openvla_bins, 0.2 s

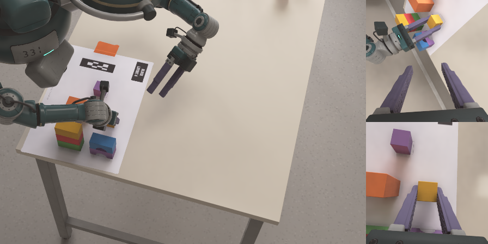R -221 -8 1841, 6 8 99, 97 23 -8, 34. L -72 -89 1735, -59 78 21, 46 11 88, 58. Camera 2384, 6 -52 -85

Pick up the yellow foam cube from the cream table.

143 122 109 141 146 132 0 128 128 128 128 128 128 185
